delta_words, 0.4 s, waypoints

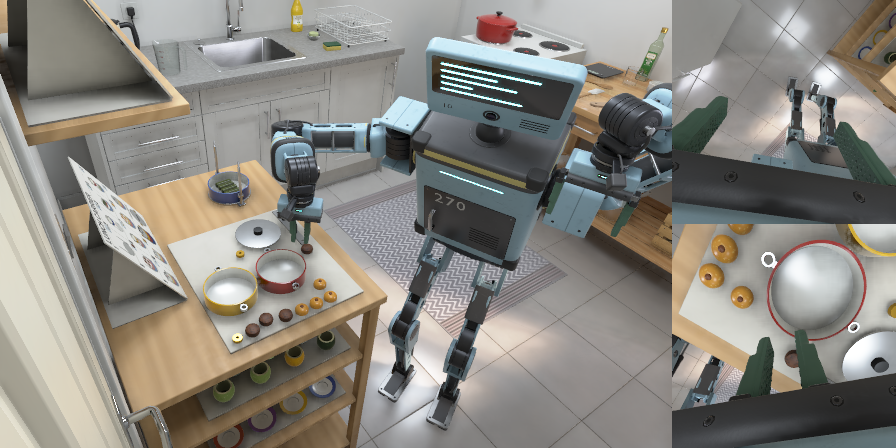R -49 823 987, 0 100 -1, -99 0 12, 24. L 513 535 740, 0 100 0, -85 0 53, 110. Base. Camera 970, 4 62 79, 100 -6 0

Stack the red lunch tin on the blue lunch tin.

R right 15 down 52 near 24 cw 4 close 4 L right 0 B500500500
